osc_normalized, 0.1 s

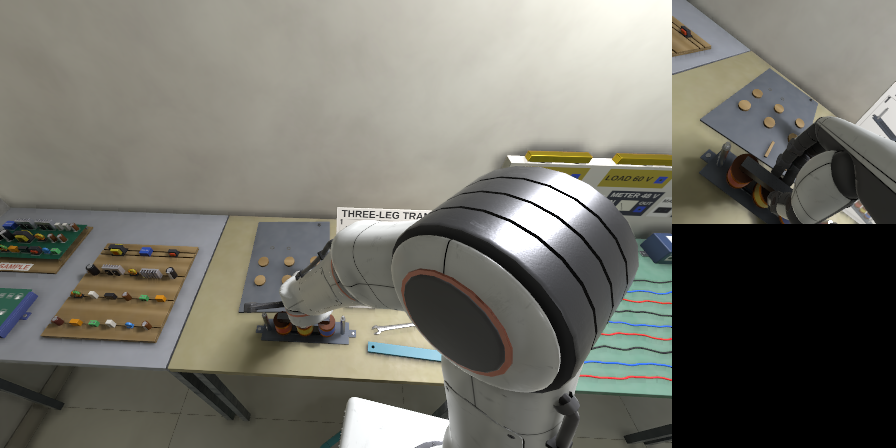R 371 342 99, -13 1 -99, 96 23 -12, 18, tips 22 45 177, 34 84 179, 9 83 178, -14 61 80, -31 59 72. Base. Camera 18 175 859, 67 15 -73, 22 -98 0

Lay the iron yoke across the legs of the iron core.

[0.000, 0.000, 0.000, 0.000, 0.000, 0.000, 0.65, 0.000, -0.020, 0.000, 0.000, 0.021, 0.000, 0.000, 0.024, 0.000, 0.003, -0.007, 0.016, 0.001, -0.005, 0.008, 0.000, 0.000, 0.000]
